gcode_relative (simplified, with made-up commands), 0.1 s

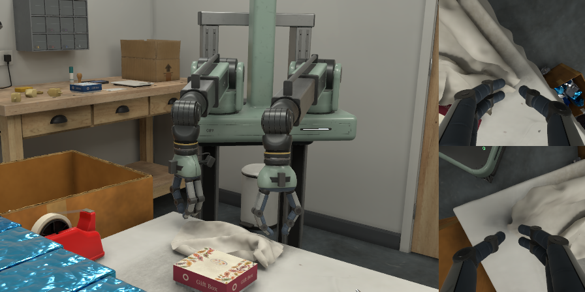R 568 -318 801, -1 0 -100, 87 50 -1, 21, tips 0 -20 146, 12 18 146, -12 18 146. L 712 -119 802, 17 0 -99, -4 100 -1, 22, tips 0 20 146, 12 -19 146, -12 -19 146. Camera 1799 -410 1259, -96 14 -23, 14 99 2

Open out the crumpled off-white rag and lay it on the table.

T1 G91 G1 X0.5 Y0.9 Z-1.2 A0.0 B0.0 C1.3 S21.3
T2 G91 G1 X-0.7 Y0.4 Z-2.0 A0.2 B0.3 C-3.7 S22.7
